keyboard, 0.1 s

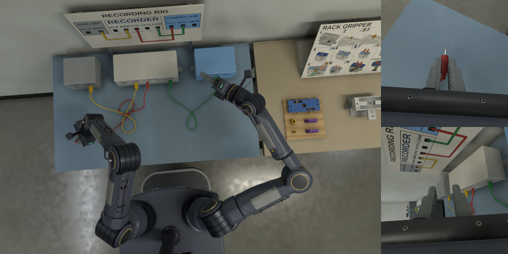R 54 1061 317, -74 36 57, 44 90 1, 25. L -529 1326 88, -57 77 -29, -45 0 89, 10. Base. Camera 1378, 0 99 11, 100 0 0

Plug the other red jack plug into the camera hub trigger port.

L> d25 r6 w8 e5 x10
